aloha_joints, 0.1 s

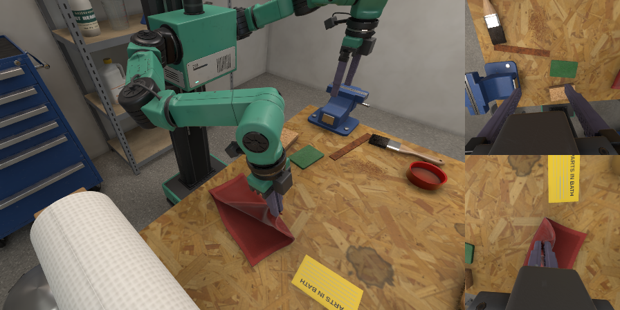R joints 77 40 -65 69 80 -90 27, 601 -261 103, 14 17 -98, -1 -99 -17, 5. L joints 114 26 -97 76 110 -99 49, 536 126 231, 0 0 -100, 0 -100 0, 80. Torso joints 653. Camera 743 -539 540, -52 52 -67, 72 69 -2
[1.994, 0.461, -1.699, 1.319, 1.920, -1.725, 0.860, 1.00, 1.351, 0.707, -1.136, 1.209, 1.396, -1.573, 0.472, 0.06, 0.653]

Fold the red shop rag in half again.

[1.994, 0.461, -1.699, 1.320, 1.920, -1.725, 0.860, 1.00, 1.318, 0.789, -1.080, 1.238, 1.431, -1.537, 0.543, 0.09, 0.653]
